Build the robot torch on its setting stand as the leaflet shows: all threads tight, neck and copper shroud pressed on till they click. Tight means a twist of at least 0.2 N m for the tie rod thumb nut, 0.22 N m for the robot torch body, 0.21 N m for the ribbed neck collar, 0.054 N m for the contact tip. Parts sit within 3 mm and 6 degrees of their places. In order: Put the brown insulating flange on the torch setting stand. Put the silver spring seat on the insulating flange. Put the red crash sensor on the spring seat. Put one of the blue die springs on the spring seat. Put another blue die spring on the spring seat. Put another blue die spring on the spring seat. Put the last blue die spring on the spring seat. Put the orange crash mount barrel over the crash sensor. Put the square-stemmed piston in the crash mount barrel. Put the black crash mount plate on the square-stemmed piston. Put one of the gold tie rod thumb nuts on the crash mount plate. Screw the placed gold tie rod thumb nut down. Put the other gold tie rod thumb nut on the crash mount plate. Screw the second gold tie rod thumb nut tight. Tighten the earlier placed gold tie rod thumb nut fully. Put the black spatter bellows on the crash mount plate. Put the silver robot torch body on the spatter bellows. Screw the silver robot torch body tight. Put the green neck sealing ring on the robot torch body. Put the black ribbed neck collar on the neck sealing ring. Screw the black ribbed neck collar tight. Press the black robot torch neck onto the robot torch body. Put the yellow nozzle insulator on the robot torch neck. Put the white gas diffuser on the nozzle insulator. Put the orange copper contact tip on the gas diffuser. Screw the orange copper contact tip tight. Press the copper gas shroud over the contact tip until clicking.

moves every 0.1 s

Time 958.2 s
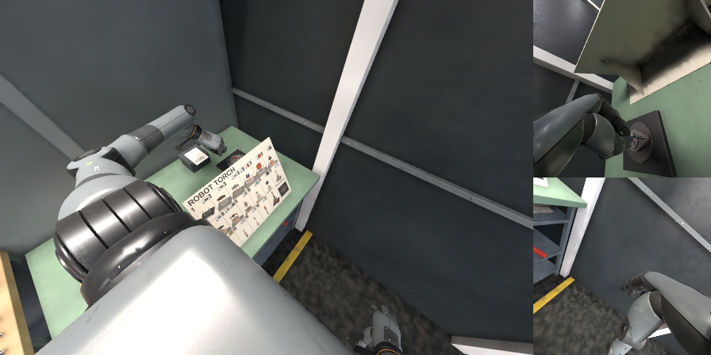C551 R577678244500600500564500577096t517487622i529606623m506607625r482607621e519603148 L443649405509594533402503520001t517463624i524447625m506445625r487459560e406576312 E540552

B547500500
B538500500
B528500500
B518500500
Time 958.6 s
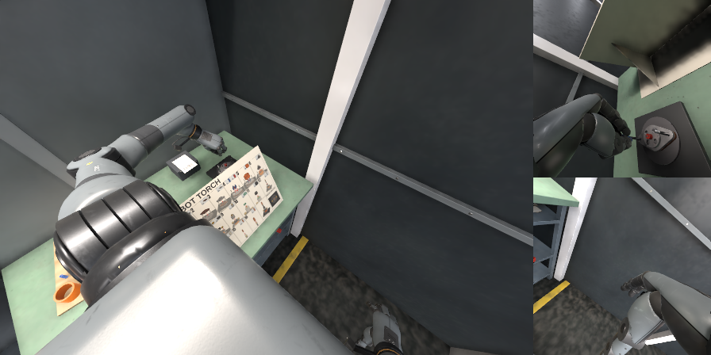C551 R576678243500600500564500577096t517487622i529606623m506607625r482607621e520603149 L443649405509594533402502520001t517463624i524447625m506445625r487459560e407576312 E540552

B508500500
hold
hold
hold
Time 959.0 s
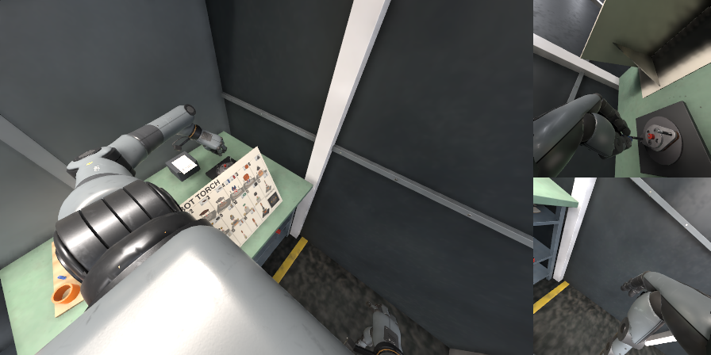C551 R577678244500600500564499577096t517487622i529606623m506607625r482607621e522603152 L444648405509594533402503520001t517463624i524447625m506445625r487459560e409576315 E540552

hold
hold
L499506499496496502500
L497512497491493504500
